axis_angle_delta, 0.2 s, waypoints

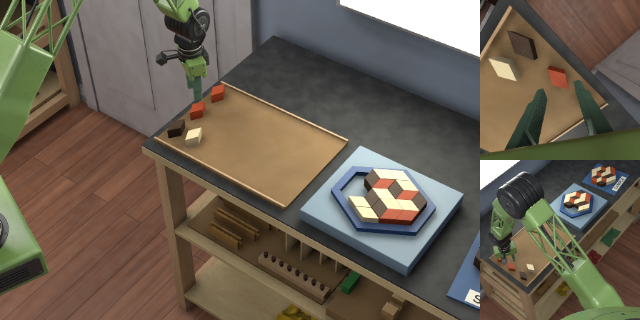R 755 235 89, 0 0 -100, 17 99 0, 45. Base. Camera 39 -1289 1485, 34 62 -70, 85 -52 -4

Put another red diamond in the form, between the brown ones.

position: 0.1 -0.2 0.0; rotation: 0.94 0.27 -0.20 0.2
base: 0.0 0.0 0.0
